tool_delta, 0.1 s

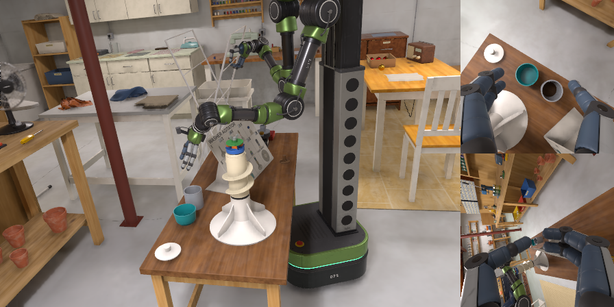R -32 354 2015, -71 56 -42, 33 80 50, 16, tips 0 -17 130, 12 16 131, -12 16 131. L -248 599 1313, -49 85 -19, -27 6 96, 103, tips 0 60 146, 12 -60 147, -12 -60 147. Base. Camera 852, -4 41 91, 100 10 0

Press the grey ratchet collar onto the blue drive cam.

R500500500500500500501t500500500i500500500m500500500 L451537541499515497501t500500500i500500500m500500500 B500500500
